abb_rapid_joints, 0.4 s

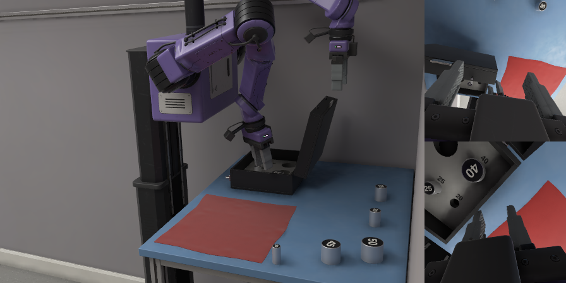R joints 120 12 45 140 51 47 -111, 271 -33 112, 14 18 -97, 79 -62 0, 36. L joints 150 -7 34 83 12 -81 60, 492 2 363, 0 0 -100, 0 -100 0, 94. Torso joints 817. Base. Camera 667 -1396 608, -37 89 -28, 93 37 -5
T_ROB_R: MoveAbsJ [120.0,11.9,45.4,140.0,50.8,47.1,-110.5], vmax, fine, tool0;
T_ROB_R: g_MoveTo 36.0;
T_ROB_L: MoveAbsJ [150.4,-7.5,33.7,83.1,12.0,-80.9,60.2], vmax, fine, tool0;
T_ROB_L: g_MoveTo 94.0;
Set_torso [816.8];
Set_base [0.0,0.0,0.0];

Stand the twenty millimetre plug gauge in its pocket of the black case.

T_ROB_R: MoveAbsJ [129.2,30.7,27.7,142.8,55.9,44.2,-114.8], vmax, fine, tool0;
T_ROB_R: g_MoveTo 39.0;
T_ROB_L: MoveAbsJ [150.4,-7.5,33.7,83.1,12.0,-81.0,60.3], vmax, fine, tool0;
